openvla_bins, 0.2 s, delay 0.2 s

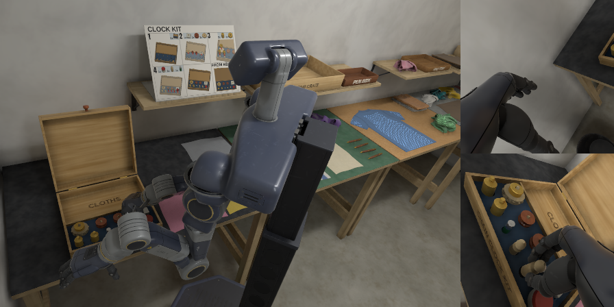R -353 243 1161, -15 80 59, -91 -34 23, 12, tips 16 31 125, 24 59 125, 6 58 125, -10 43 55, -22 42 50. L -362 320 835, -16 79 59, 99 9 14, 96, tips 15 12 123, 21 -106 124, 4 -106 125, -13 -107 122, -28 -104 102. Base. Camera 996, 15 -79 -59

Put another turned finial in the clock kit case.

128 130 130 130 128 128 0 128 128 128 128 128 128 128 128 128 128 128 128 128 128 128 128 128 128 128 128 128 255 128 128 128 128 128 128 128 128 128 128 128 128 128 128 128 128 128 128
